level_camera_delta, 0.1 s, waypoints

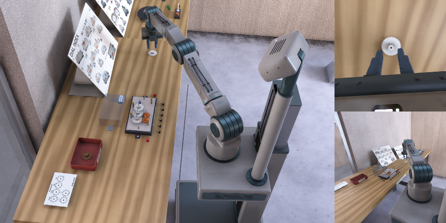R -60 1432 1727, -1 100 10, 99 0 15, 29. Base. Camera 1489, 1 75 66, 100 -2 0

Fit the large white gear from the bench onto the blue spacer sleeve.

R501539501 B500500500
